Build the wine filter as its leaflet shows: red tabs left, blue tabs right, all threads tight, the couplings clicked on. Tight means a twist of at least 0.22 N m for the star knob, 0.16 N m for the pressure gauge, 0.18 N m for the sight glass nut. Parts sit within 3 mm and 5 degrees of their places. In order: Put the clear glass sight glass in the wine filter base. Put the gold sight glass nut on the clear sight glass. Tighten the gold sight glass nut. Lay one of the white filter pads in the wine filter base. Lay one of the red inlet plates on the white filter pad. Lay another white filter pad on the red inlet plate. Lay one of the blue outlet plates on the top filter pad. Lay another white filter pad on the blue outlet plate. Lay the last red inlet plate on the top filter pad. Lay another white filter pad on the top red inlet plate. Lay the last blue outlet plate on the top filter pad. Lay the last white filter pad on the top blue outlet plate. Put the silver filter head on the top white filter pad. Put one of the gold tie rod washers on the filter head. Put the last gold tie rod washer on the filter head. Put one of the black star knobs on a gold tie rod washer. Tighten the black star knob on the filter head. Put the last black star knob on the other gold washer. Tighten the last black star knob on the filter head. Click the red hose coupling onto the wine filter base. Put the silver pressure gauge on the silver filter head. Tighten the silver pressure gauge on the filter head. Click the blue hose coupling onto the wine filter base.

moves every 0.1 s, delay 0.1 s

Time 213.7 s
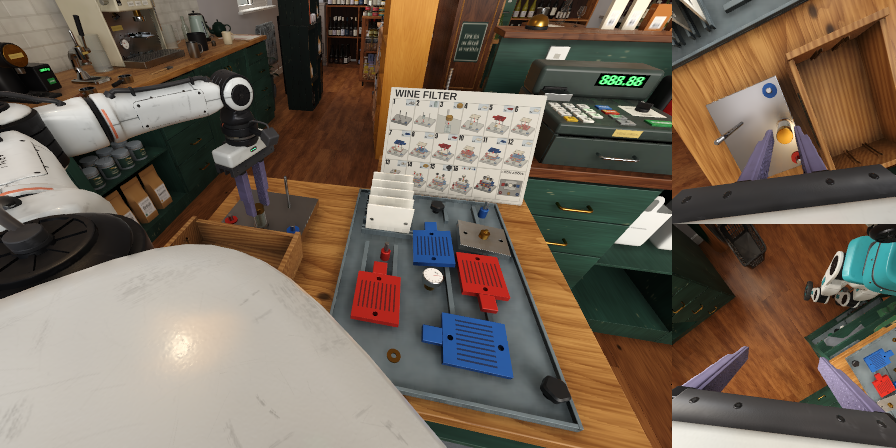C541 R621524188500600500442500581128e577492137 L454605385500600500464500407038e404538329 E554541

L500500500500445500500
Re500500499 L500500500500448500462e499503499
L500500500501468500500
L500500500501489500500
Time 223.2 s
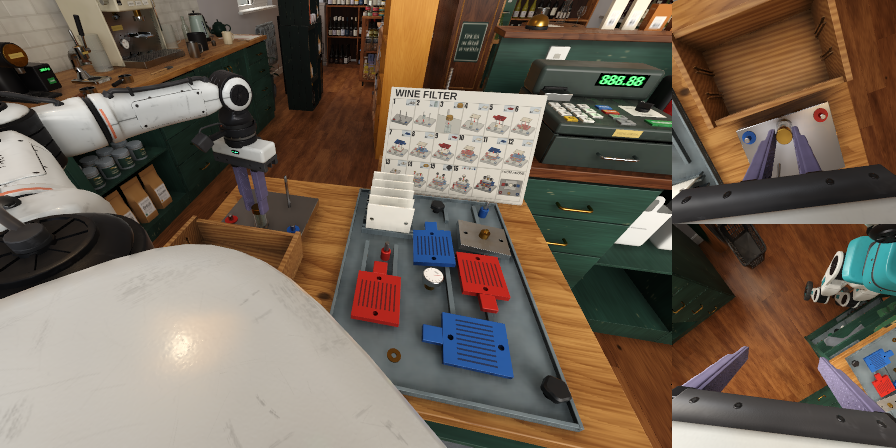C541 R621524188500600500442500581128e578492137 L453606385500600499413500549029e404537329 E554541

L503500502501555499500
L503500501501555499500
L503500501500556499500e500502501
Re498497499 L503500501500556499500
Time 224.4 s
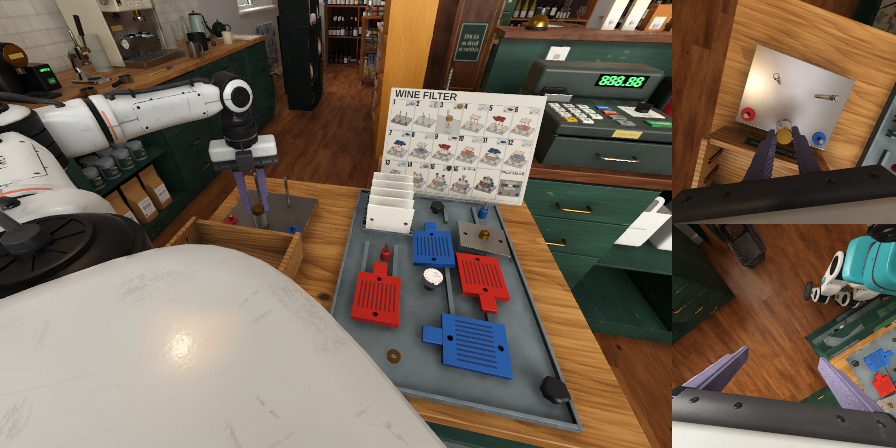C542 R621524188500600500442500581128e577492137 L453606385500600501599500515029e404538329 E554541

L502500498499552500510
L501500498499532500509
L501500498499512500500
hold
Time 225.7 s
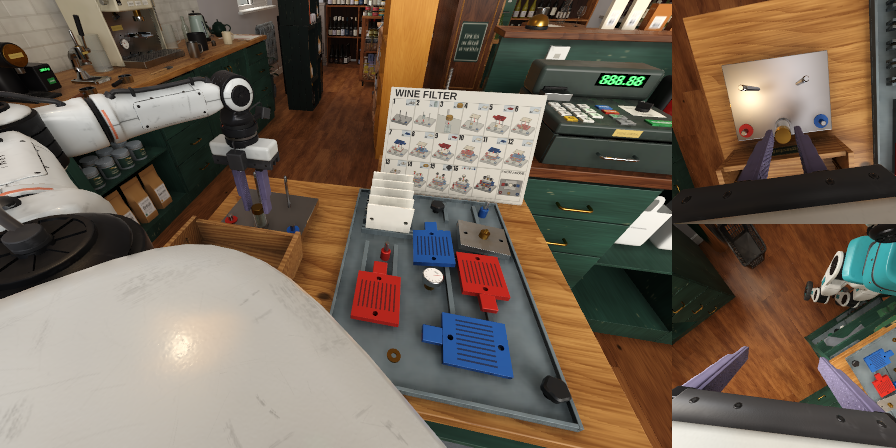C541 R621524188500600500442500581128e577491137 L454606385500600500599500488038e404537329 E554541

L500500500500445500500
Re500500499 L500500500500445500500e500502500
L500500500500445500500
L500500500500445500500
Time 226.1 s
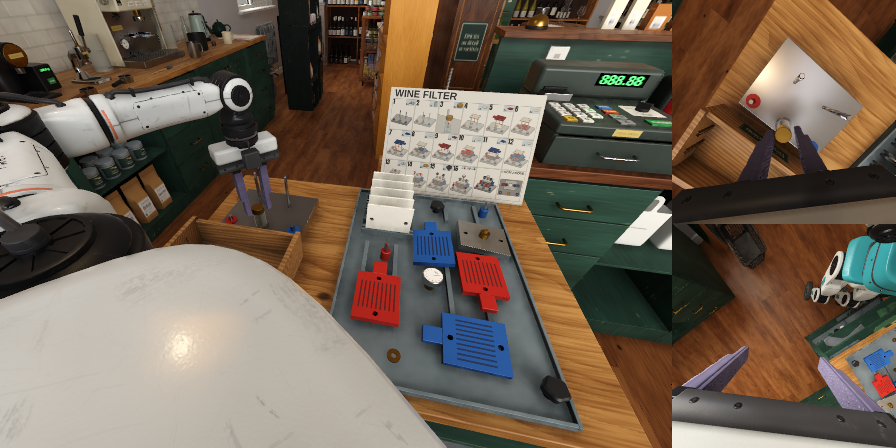C541 R621524188500600500442500581128e577492137 L454606385500600500576500565038e404538329 E554541

L500500500500445500500
L500500500500445500500e500501501
L500500500500445500500
L500500500500445500500
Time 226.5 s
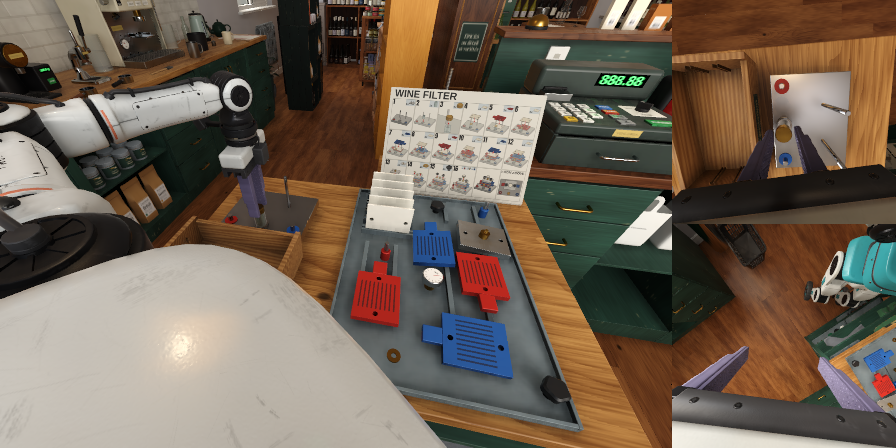C541 R621524188500600500442500581128e577492137 L454606385500600500503500600038e404538329 E554541

L500500500500445500500
L500500500500445500500e500502501
L500500500500445500500
L500500500500445500500
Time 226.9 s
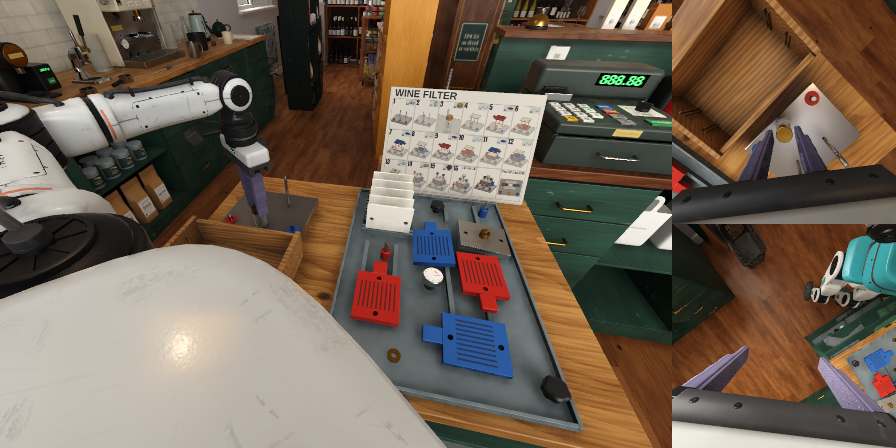C541 R621524188500600500442500581128e577491137 L454606385500600501429500570038e403537329 E554541

L500500500500445500500
Re500500499 L501500500500445500500e500502501
L500500500500445499500
L500500500500445499500
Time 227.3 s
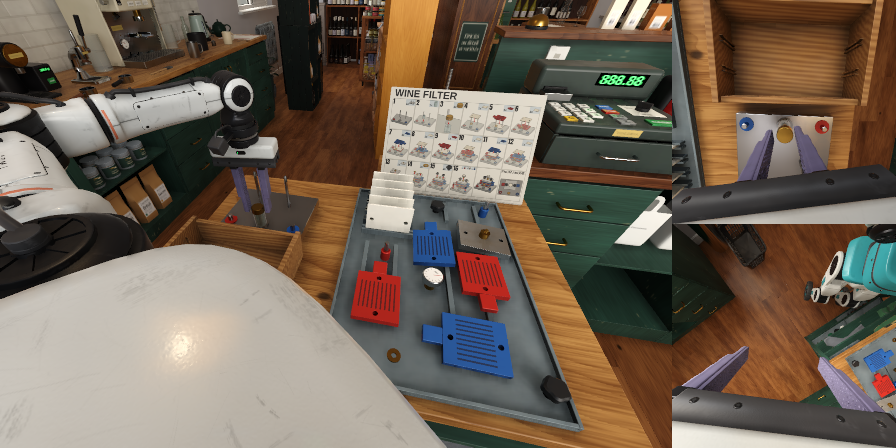C541 R621524188500600500442500581128e577492137 L454606385500600500400500495038e404538329 E554541

L500500500500445500500
L500500500500445500500
Re500500499 L500500500500445500500e500503500
L500499500500445500500
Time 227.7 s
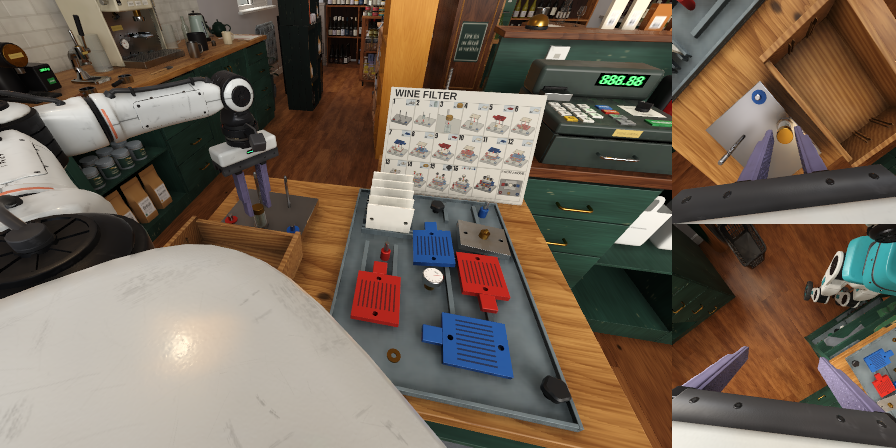C542 R621524188500600500442500581128e577492137 L454606385499600500436500423038e404537329 E554541

L500500500500445499500
L500501500500445500500
L500500500500445500500
L500500500500448500462e499502500
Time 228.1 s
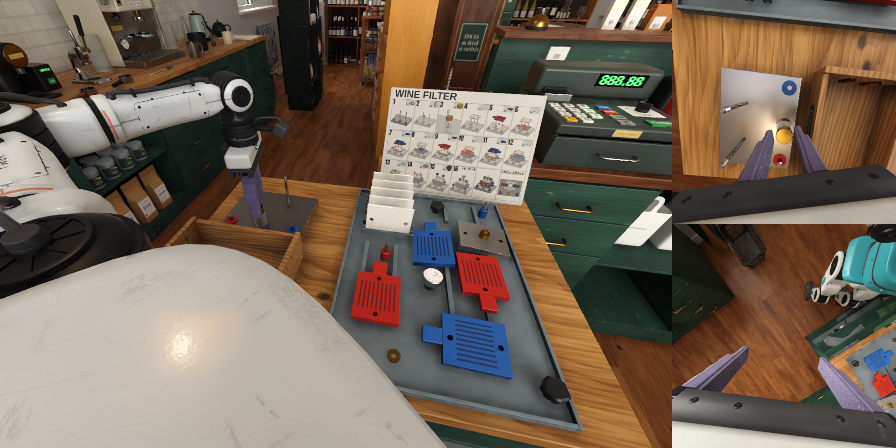C541 R621524188500600500442500581128e577492137 L454606385499600500514500401038e404538329 E554541

L500500500500468500500
L500500500500489500500
hold
hold
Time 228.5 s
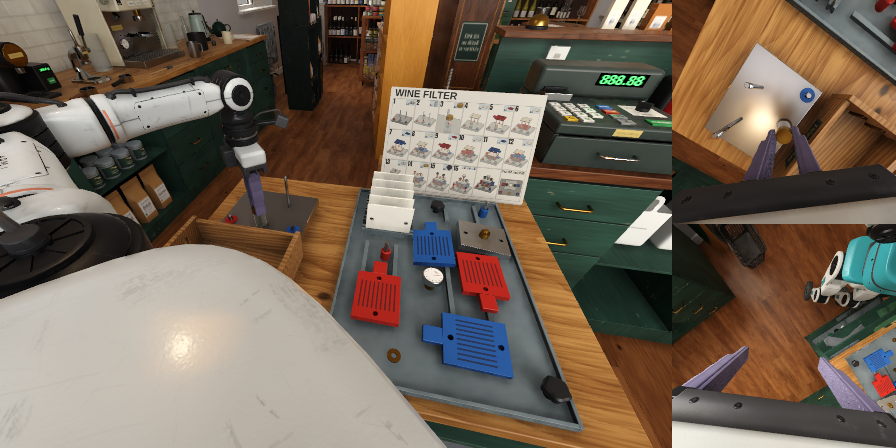C542 R621524188500600500442500581128e577492137 L454606385500600500551500414029e404538329 E554541

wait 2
L500500500500524500500
L500500500500548500500
L500499500500557500500
L500499500500557500500e499501500
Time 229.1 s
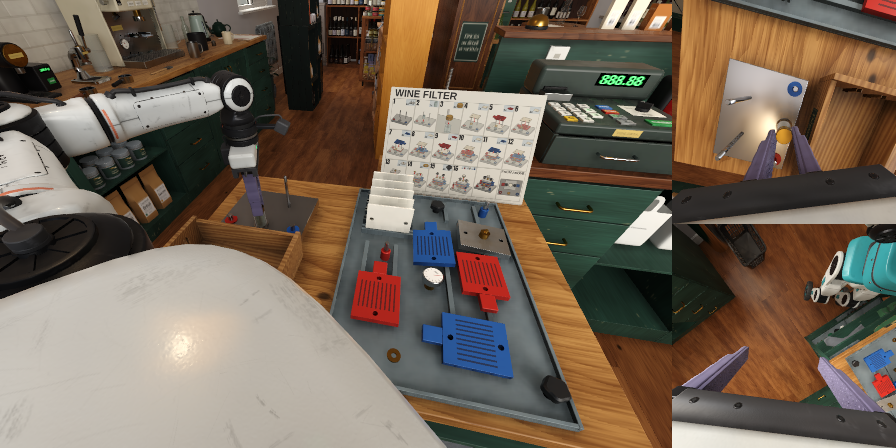C541 R621524188500600500442500581128e577492137 L454606385499600500507500400029e404537329 E554541

L500499500500557500500
L500499500500558500500
L500499501500558500500
Re500500499 L501500501500558500500e501503501
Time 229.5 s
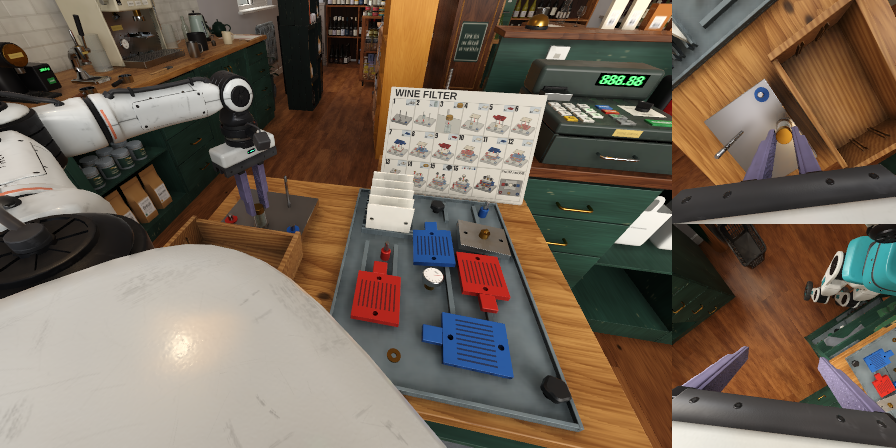C541 R621524188500600500442500581128e577492137 L454606385500600500429500430029e404537329 E554541

L501499501500558500500
L501499501500558500500
L501499501500558500500
L501499501500558500500
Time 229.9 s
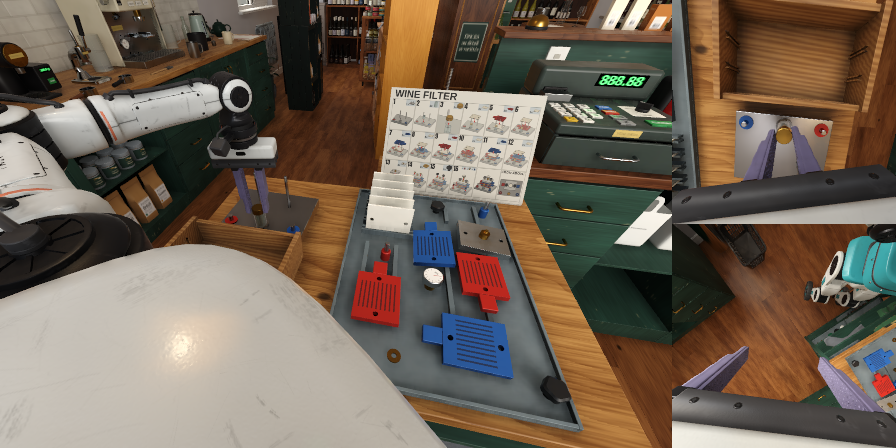C541 R621524188500600500442500581128e578492137 L453606385500600500400500509029e403538329 E554541

Re500500499 L502499501500558500500e501502501
L502500501500558500500
L502500501500558500500
L503500501500558500500
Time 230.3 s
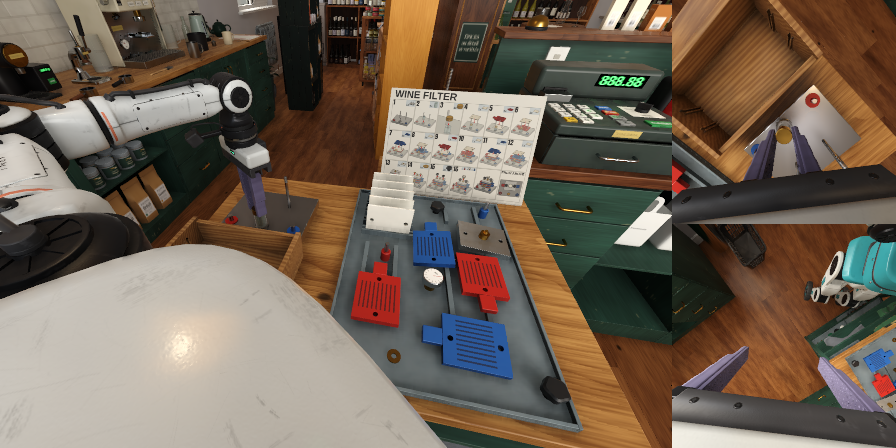C541 R621524188500600500442500581128e578492137 L453606385500600500443500582029e404538329 E554541

L503500501500558500500e500501501
L503499501500558499500
L503499500500558499500
L503500500500556499500
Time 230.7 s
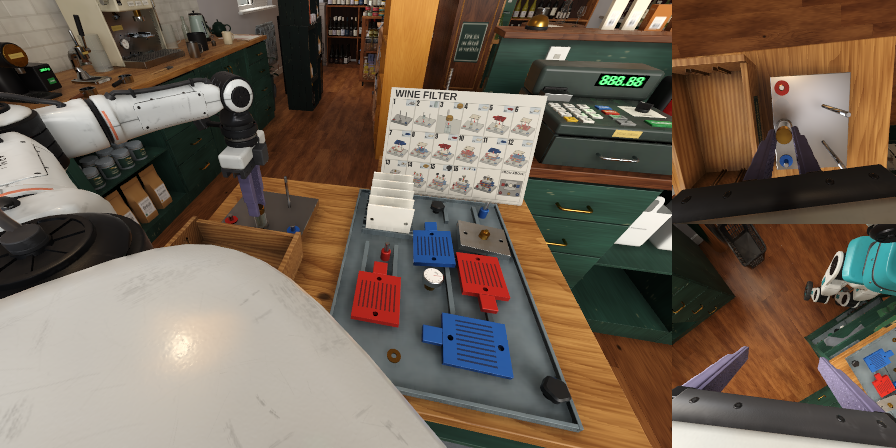C542 R621524188500600500442500581128e578492137 L453606385499600500525500597029e404538329 E554541

L503499500500550499500e500502501
L503499499499544499500
L503499499499541499500
L502499499500540500500
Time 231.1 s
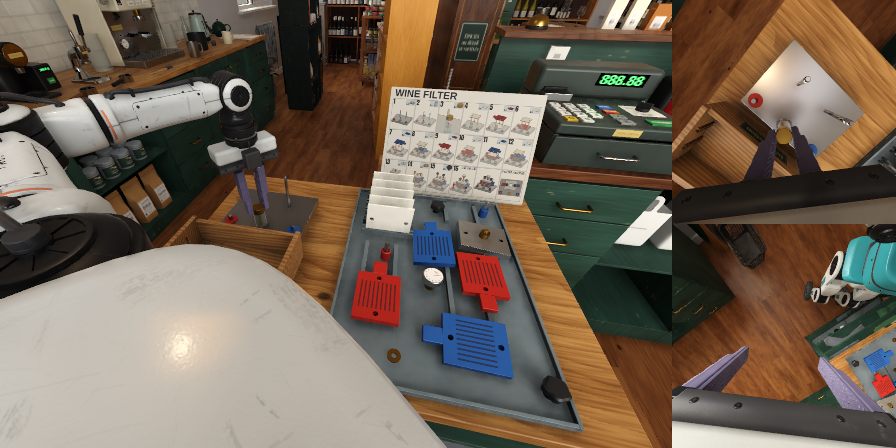C542 R621524188500600500442500581128e578492137 L453606385500600500583500556029e404538329 E554541

L502499499500540500500
Re500500499 L502499499499540500500e501503501
L502499499499540500500
L502499499500538500500
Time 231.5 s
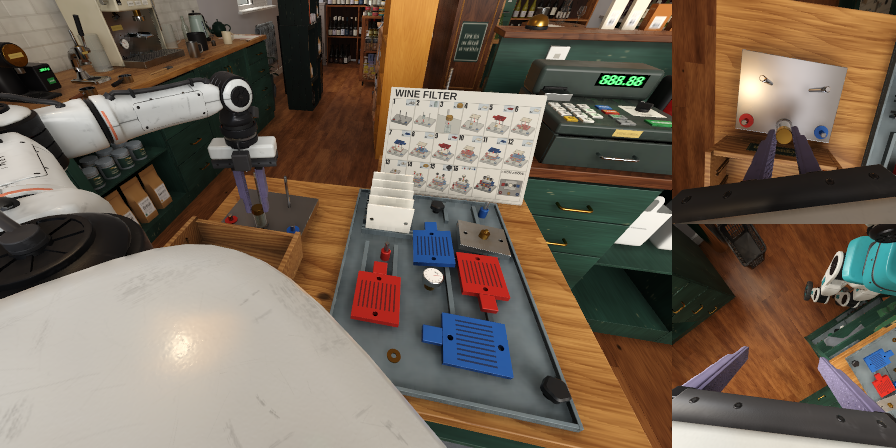C542 R621524188500600500442500581128e578492137 L453606385500600500600500500029e404538329 E554541

L502500499500525499500
L502500500
hold
hold
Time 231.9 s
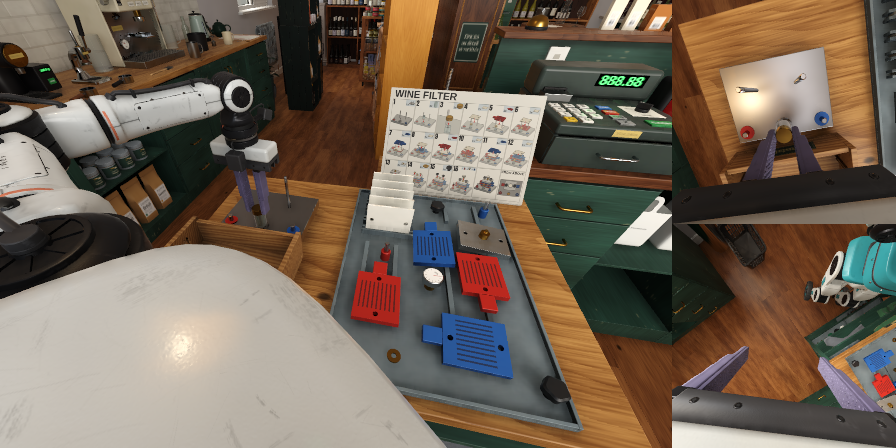C541 R621524188500600500442500581128e578492137 L453606385499600500596501472029e404538329 E554541

L502500500500501499511
hold
hold
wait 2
L500500500500500500500
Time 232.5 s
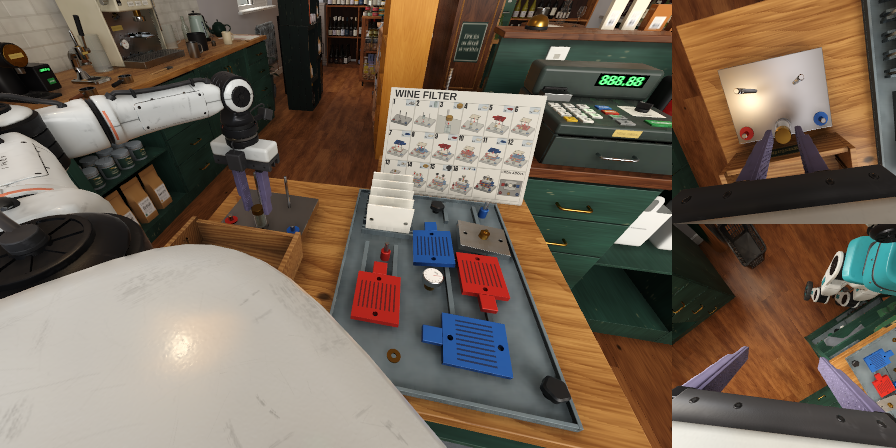C541 R621524188500600500442500581128e578492137 L454606385500600500596500471040e404538329 E554541

L504493500501500500500
L512481500504499499500
L526478500508499499540
L543485500512499498540
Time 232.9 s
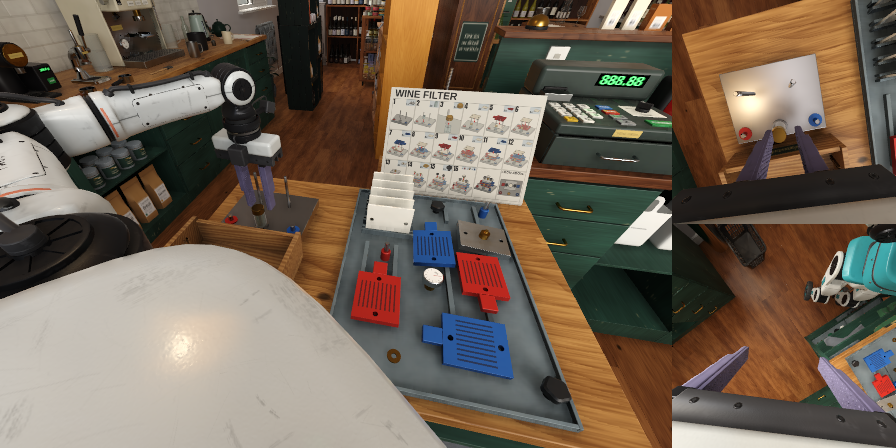C542 R621524188500600500442500581128e578492137 L458601385501600504596500472051e404538329 E554541

L555493501515498497540
L559497501516498496540
L560498500516498496540
L560499500516498496540
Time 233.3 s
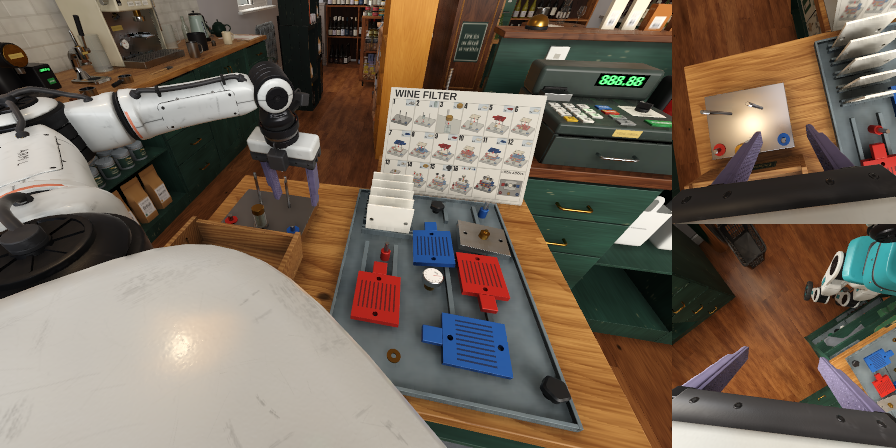C542 R621524188500600500442500581128e578492137 L481598385504596526597503474091e409538334 E554541

L560499499517499496527
L560501497517499495500
Re500500499 L559504494518498495500e544502524
L557507490518498495500
